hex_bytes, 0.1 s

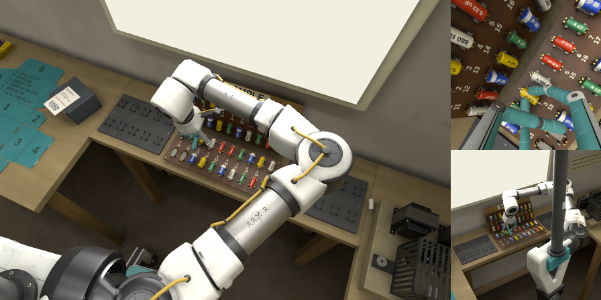R -91 837 491, 15 96 23, -37 27 -89, 37, tips 0 53 154, 10 4 200, -10 4 200. Base. Camera 873, -2 88 47, 100 2 0

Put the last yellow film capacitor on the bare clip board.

800804809800800800C8A800800800800800800800800800800800800
